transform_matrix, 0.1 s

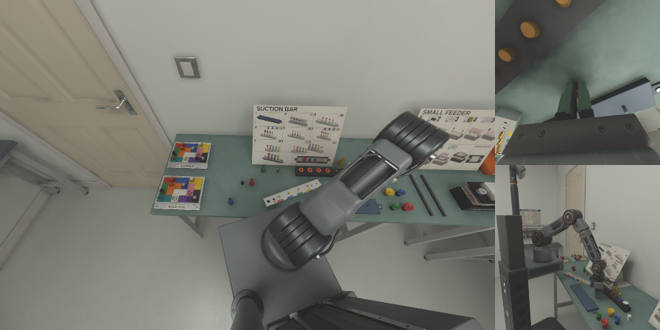R 201 -440 23, 0 0 -100, -69 -72 0, 7. Base. Camera 7 145 785, 52 -16 -84, -30 -95 0
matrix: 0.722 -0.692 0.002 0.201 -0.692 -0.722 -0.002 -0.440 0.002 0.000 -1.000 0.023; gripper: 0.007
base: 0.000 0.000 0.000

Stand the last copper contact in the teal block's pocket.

matrix: 0.722 -0.692 0.002 0.201 -0.692 -0.722 -0.003 -0.439 0.003 0.000 -1.000 0.026; gripper: 0.000
